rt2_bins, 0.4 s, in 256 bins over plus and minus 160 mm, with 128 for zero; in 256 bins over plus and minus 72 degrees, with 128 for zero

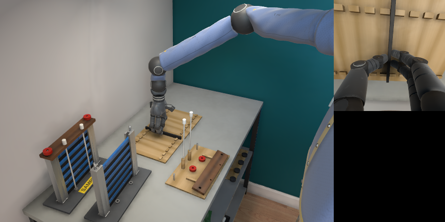R 858 -448 32, 0 2 -100, 0 100 2, 5, tips 0 -15 178, 15 13 179, -15 13 179. Base. Camera 217 637 907, 41 -75 -52, -88 -47 -2

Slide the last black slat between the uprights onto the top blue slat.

0 128 128 128 128 128 128 255 128 139 123 128 119 125 128 119 124 128 128 128
